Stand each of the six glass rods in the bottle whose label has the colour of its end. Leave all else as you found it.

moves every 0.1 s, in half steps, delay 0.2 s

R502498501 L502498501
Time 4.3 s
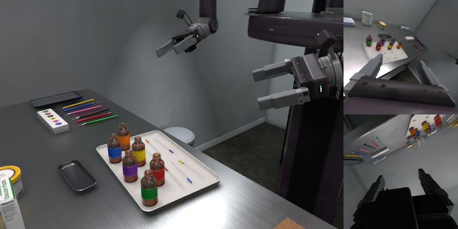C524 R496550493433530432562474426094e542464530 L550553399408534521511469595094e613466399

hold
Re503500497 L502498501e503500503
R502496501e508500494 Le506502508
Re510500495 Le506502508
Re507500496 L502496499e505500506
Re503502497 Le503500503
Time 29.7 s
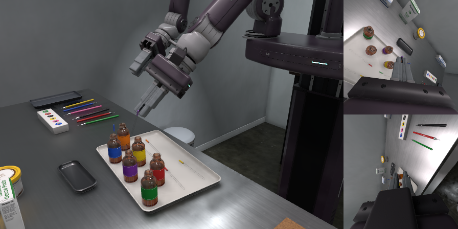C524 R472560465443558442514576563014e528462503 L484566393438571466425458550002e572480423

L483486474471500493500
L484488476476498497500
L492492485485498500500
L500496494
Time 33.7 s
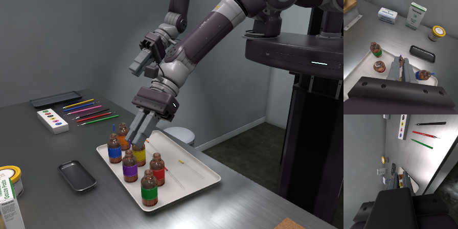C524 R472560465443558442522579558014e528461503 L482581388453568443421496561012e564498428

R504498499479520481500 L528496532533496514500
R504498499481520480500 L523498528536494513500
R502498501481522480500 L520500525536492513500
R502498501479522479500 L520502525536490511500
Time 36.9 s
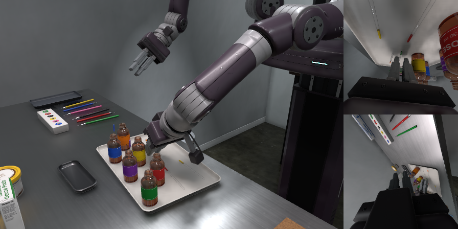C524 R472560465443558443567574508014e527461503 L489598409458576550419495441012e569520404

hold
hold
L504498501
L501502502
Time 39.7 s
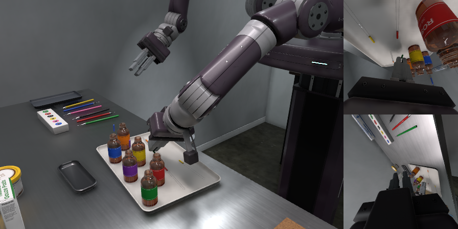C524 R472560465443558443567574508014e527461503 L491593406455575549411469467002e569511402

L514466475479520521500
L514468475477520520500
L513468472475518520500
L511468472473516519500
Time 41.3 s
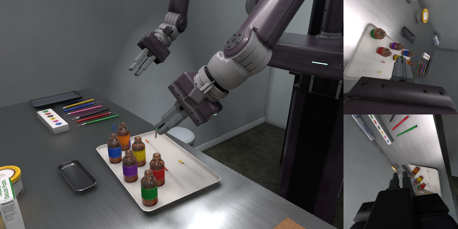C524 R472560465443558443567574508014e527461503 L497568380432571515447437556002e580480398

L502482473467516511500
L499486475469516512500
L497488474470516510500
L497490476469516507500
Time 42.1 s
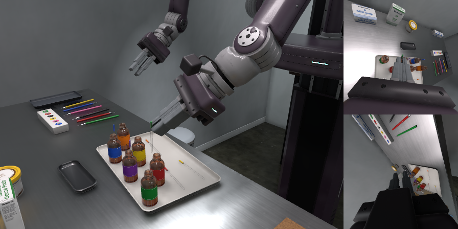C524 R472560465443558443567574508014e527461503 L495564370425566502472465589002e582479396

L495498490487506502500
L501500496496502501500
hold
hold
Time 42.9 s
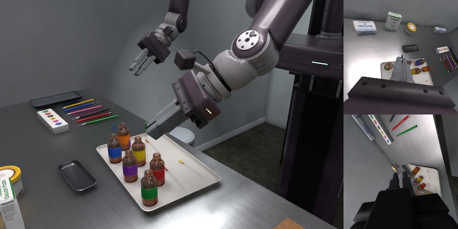C524 R472560465443558443567574508014e527461503 L493564367424565499478476594002e581481396

L504496495476500495500
L504500495476500495500
L506504495478500496500
Re500502500 L505506497485500495500e494502506
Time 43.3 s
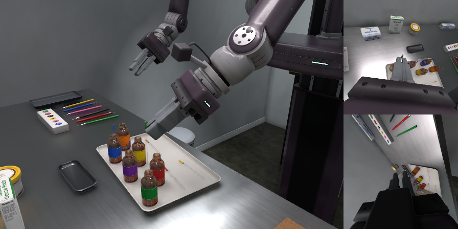C524 R472560465443558443567574508014e527461503 L493564366426566488478493597002e581479399

L505508497
L502508499
L502508499499500502500
L504506501
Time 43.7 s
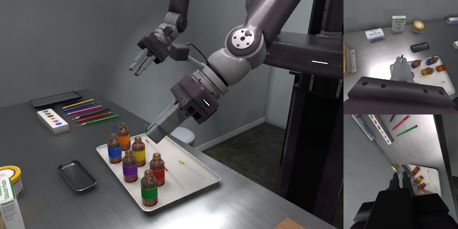C524 R472560465443558443567574508014e527461503 L493566365428567483478500598002e580480400

hold
hold
L502520501
L502544501
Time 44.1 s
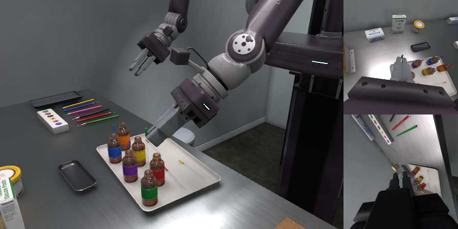C524 R472560465443558443567574508014e527461503 L494567365427567483478500598002e580481400

L502558499
L502558499
L504546499
L504528501
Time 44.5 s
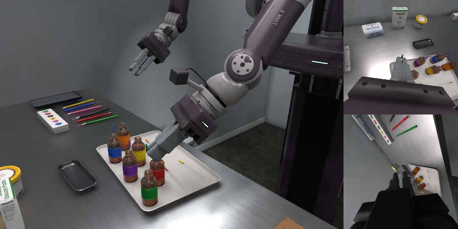C524 R472560465443559443567574508014e527461503 L493579365428567484478500598002e578491399

L504514501
L504504501500498500513
hold
L502498501
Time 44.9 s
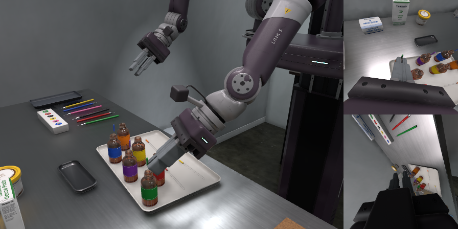C524 R472560465443558443567574508014e527461503 L494583365427567483477500597004e578494399

hold
hold
hold
R509504484507496498503 L520492502502502501500
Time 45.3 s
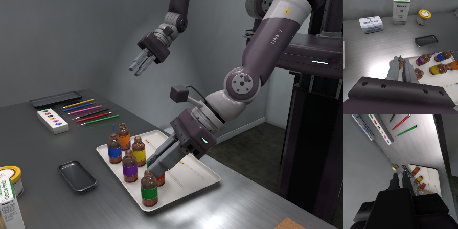C524 R472560465443558443567574508014e527461503 L493583365428567483477500597015e578494399

R515514465516494495500 L540484506
R519520451525492493500 L560474503504504501500
R523522446530490492500 L578468499507504504500
R524524442530490490500e512498468 L587466495e542442479
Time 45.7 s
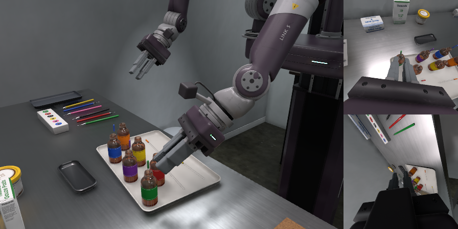C524 R474564459447566447569570519017e528460496 L501580366427567485479499598015e582489398

R524526442530492490500 L591464490505502506540
R522528442531494488500 L588464485503500505540
R522528440529494486500 L589464481501498504527
R522528440528496483500 L587466476498496506500
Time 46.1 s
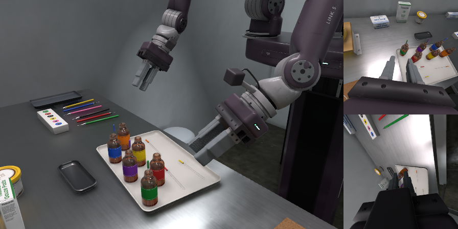C524 R479570446456581461572558538017e532462484 L519573364424564487480495598056e592477395

R522528440526498483500 L585466474494494505500
R521526446522500484500 L582466473491496503500
R518522453515502486500 L575470475491496501500
R520526450512504481500 L560476481492496500500
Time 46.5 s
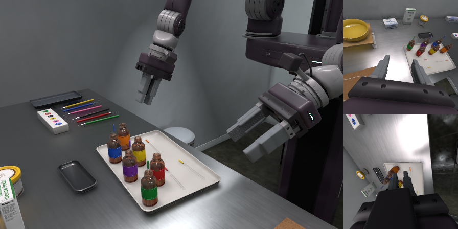C524 R483577433468592477578540549017e532466471 L537565358422560482476498597059e604469393

R523530438509504476500 L542482486492496500500
R527536427505504470500 L521490492
R527538418499504468500 L507496498
R528540414493502469500
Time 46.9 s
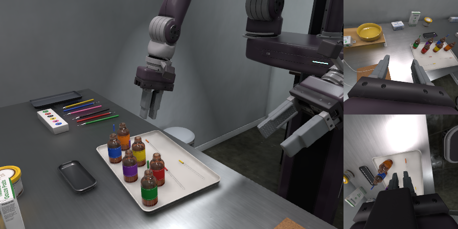C524 R488584420484598486585521549017e530475461 L547562355423559477474503596059e610465393

R531540413488502469500
R529538419483500472500
R527536427482496478500
R519528443484496485500
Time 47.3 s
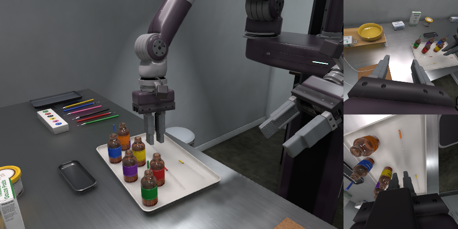C524 R495592401507598480588503547017e527493453 L547562355423559477474503596059e610465393

R512516462488498492500
R505508483490500497500
R499502496
hold
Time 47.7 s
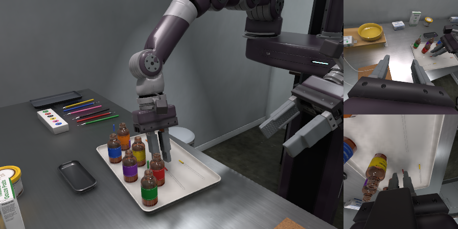C524 R498597391516595472587500549017e527503450 L547562355423559477474503596059e610465393

R499498502
R501498502500500500500
hold
hold
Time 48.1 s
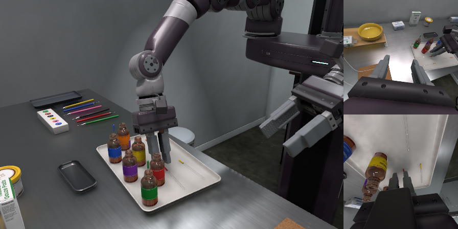C524 R498597391516595472587500549017e527503451 L547562355423559477474503596059e610465393

hold
hold
R499498504
L499498504
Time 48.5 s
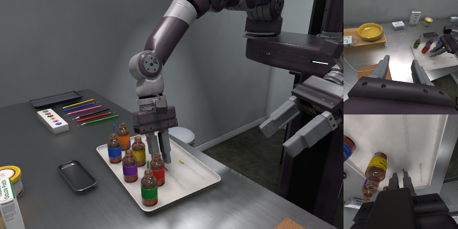C524 R498597391516595472587500549017e527503451 L547562355423559477474503596059e610465393

R501498504
hold
hold
hold
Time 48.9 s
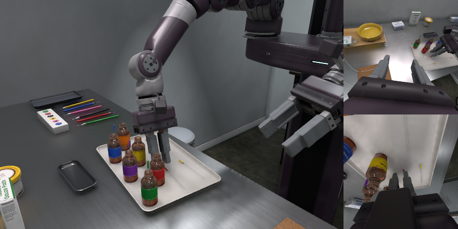C524 R498597391516595472587500549017e527503451 L546562355423559477474503596059e610465393

R506500502
R510502501
R511502499
R511502499
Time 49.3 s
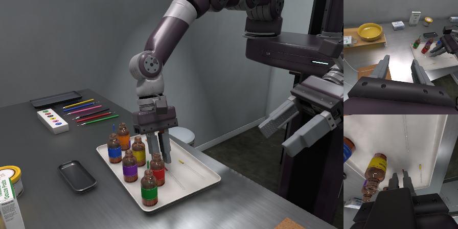C524 R499598391516595472587500549017e527503451 L546562355423559477474503596059e610465393

R510504501
R508506500
R504508501
R501508502
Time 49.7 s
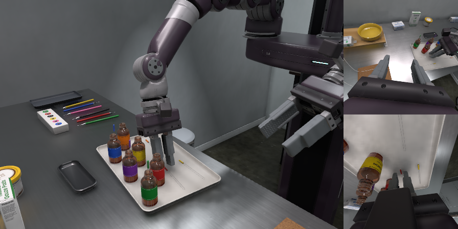C524 R501599391516595472587500549017e528503450 L547562355423559477474503596059e610465393

R499508502
R501508502
hold
R501498502
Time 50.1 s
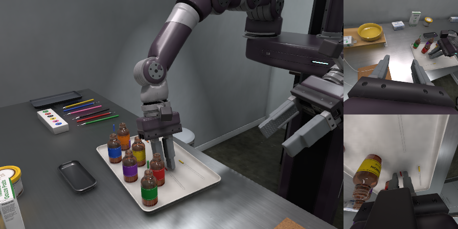C524 R501601391516595472587500549017e528505450 L547562355423559477474503596059e610465393

hold
hold
hold
hold
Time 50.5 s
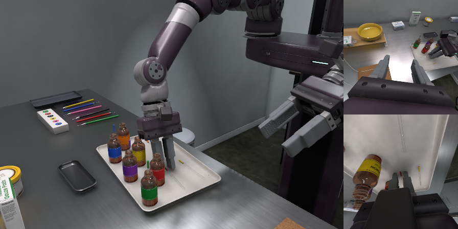C524 R501601391516595472587500549017e528505450 L546562355423559477474503596059e610465393

hold
R501498502500500500483
hold
hold
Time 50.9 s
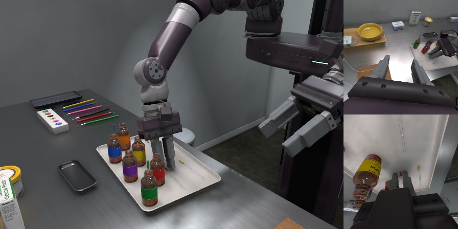C524 R501601391516595472587500549003e528505450 L547562355423559477474503596059e610465393

hold
hold
hold
R502484501494494506500
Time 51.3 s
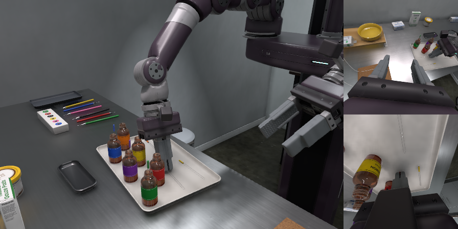C524 R501601391516595472587500549003e528505450 L547562355423559477474503596059e610465393

R502470499487488515500
R505466497485486523500
R507470498486484527500
R506476500489482530500
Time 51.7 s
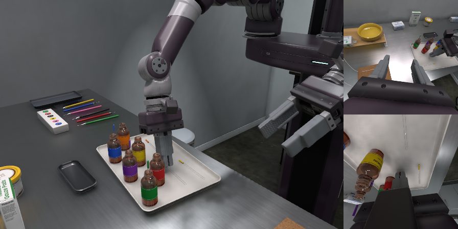C524 R501596390508593465583513555003e529496450 L546562355423559477474503596059e610465393

R504480499491482531500
R505480497495484530500
R505478497497482530500
R507480498499482531500
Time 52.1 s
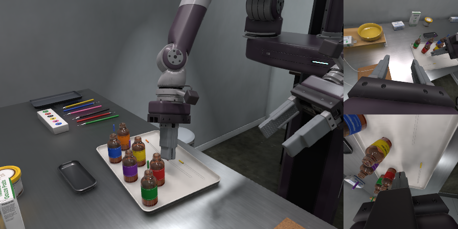C524 R502592390492591459570535563003e534488451 L546562355423559477474503596059e610465393

R504480499501482532500
R504480499503482532500
R504480499503482530500
R505478497505482531500
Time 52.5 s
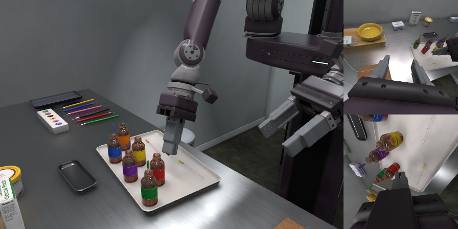C524 R502587389476587457550549572003e540483451 L547562355423559477474503596059e610465393

R503478497505482531500
R502478499505482531500
R502478499507480531500
R501478498510482530500
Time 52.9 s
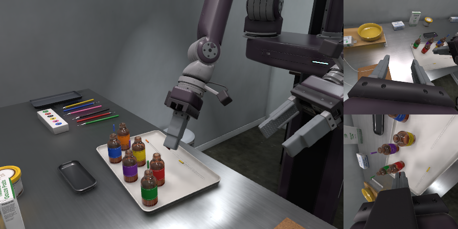C524 R503583388463581456527555579003e545480450 L547562355423559477474503596059e610465393

R501478496512484529500
R501478496514484529500
R500476494514482529500
R499474496516484530500
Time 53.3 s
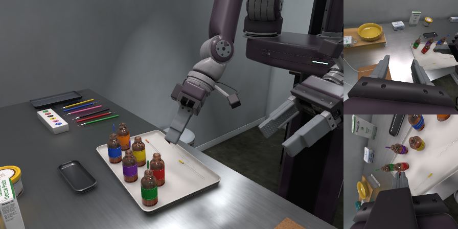C524 R503578387451576457503551586003e549477447 L547562355423559477474503596059e610465393

R499474496517484528500
R499474496519486527500
R500472494522486525500
R500472494524486524500
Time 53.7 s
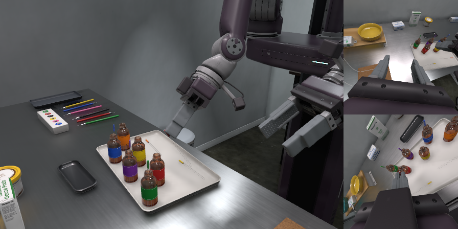C524 R503572385440569460481535591003e553476445 L547562355423559477474503596059e610465393

R497470495524486524500
R495470494525486522500
R495470494526486518500
R496468493523488515500
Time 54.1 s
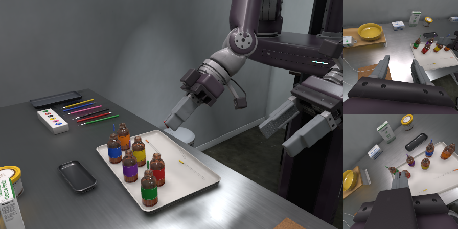C524 R502567384433565465468516593003e556474444 L547562355423559477474503596059e610465393

R496472493518490510500
R497482497511494505500
hold
hold
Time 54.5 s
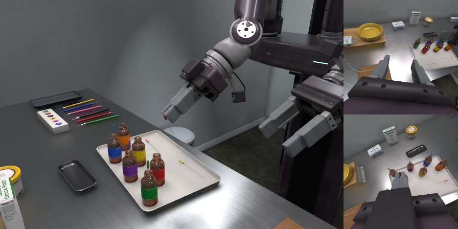C524 R502562382430565469460500592003e557473444 L547562355423559477474503596059e610465393

hold
hold
R498496501498500506500
R492494500493500517500
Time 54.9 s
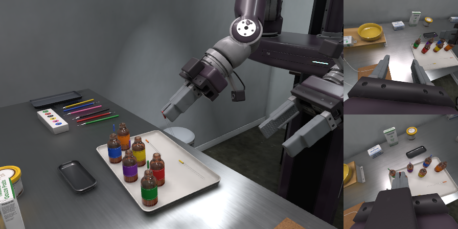C524 R501562382430565469460500592003e557473444 L547562355423559477474503596059e610465393

R490494499489500524500
R488494498489500524500
R488496498491500524500
R490498499491500524500
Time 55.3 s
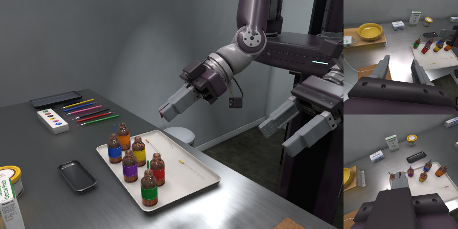C524 R499561381421552466460500592003e558477442 L547562355423559477474503596059e610465393

R492500500489500522500
R492500500490500518500
R496504501494500513500
R497506503497500510500
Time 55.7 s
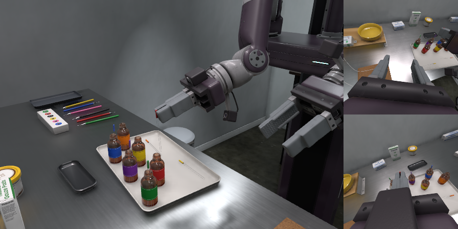C524 R497561380415536463460500592003e558483439 L547562355423559477474503596059e610465393

R499508504
R499508502
R501506502
hold
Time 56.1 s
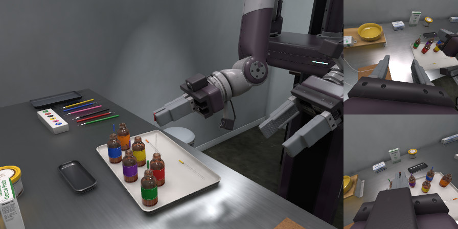C524 R496563380413532462460500592003e558487438 L547562355423559477474503596059e610465393

hold
hold
R501520504
R501544504
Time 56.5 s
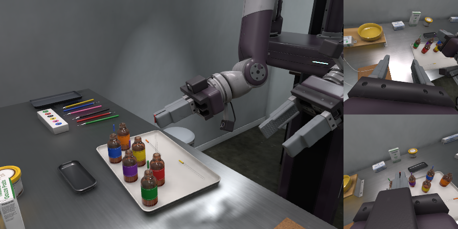C524 R496564380413532462460500592003e558487438 L547562355423559477474503596059e610465393

R499556502
R499556502
R501546502
R503530503
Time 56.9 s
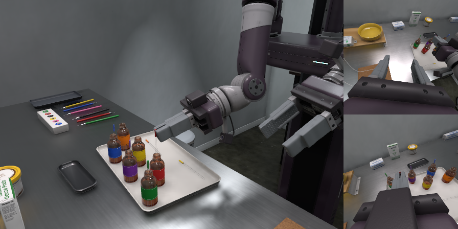C524 R496575380413532463460499592003e557497435 L547562355423559477474503596059e610465393

R501514502
R501504504498498499510
hold
R499498502500500500500
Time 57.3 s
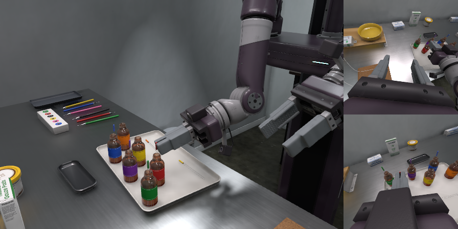C524 R497579380413532462460500592012e557501435 L547562355423559477474503596059e610465393

hold
hold
hold
R511494512497502491500
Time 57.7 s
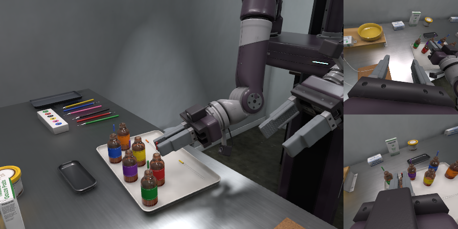C524 R496579380413532462460500592013e557501435 L547562355423559477474503596059e610465393

R519490520491502481500
R518492524487504473500
R513498525487508469500
R506502527487510467500
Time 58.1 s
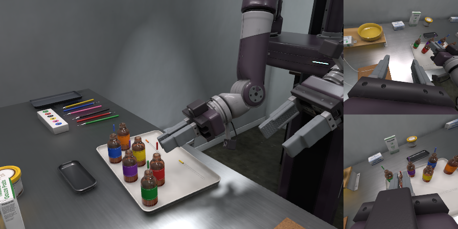C524 R499578383417540461462510592013e557494436 L547562355423559477474503596059e610465393

R502504528490510465500
R500506527490510465500
R498506529490510465500
R498506529490512465500
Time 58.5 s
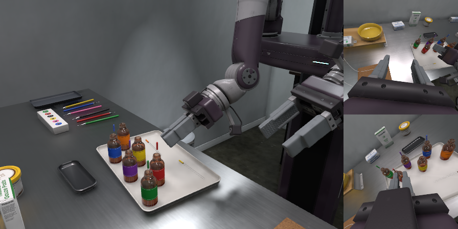C524 R500580388427557463473527593013e554486440 L547562355423559477474503596059e610465393

R496508528489514467500
R494510527489514467500
R494510527492514466500
R494508527491514468500
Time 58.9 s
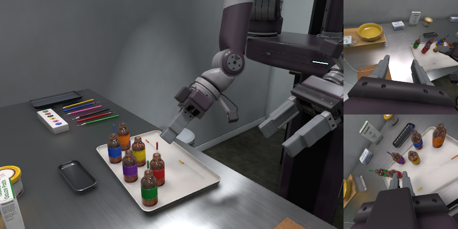C524 R499582394439571464491539592013e549480445 L547562355423559477474503596059e610465393

R492508527491516468500
R492510527491516468500
R492508525491516468500
R492508527491516468500
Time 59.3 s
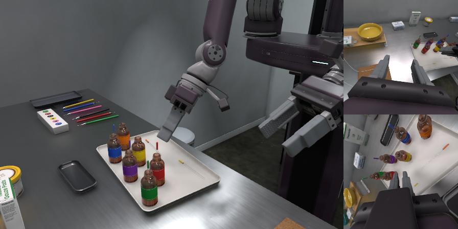C524 R498584399453581465512545589013e543478450 L547562355423559477474503596059e610465393

R490510526493518469500
R491510524493518469500
R491510524491516468500
R491508524490516470500
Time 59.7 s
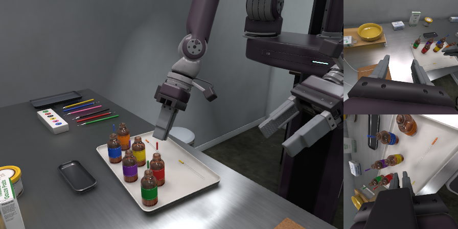C524 R495587404469589465534544583013e537478455 L547562355423559477474503596059e610465393

R491506524492516470500
R492508525493516469500
R491510524491516468500
R489510524491516468500
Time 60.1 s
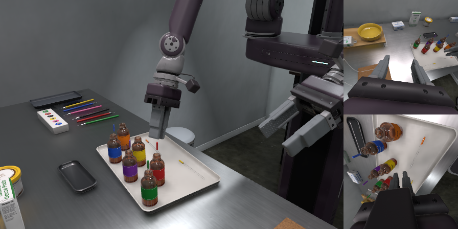C524 R493589408486592462554539575013e530480460 L547562355423559477474503596059e610465393

R489508524491516468500
R491508524491514468500
R491508524491514468500
R490510526492514466500
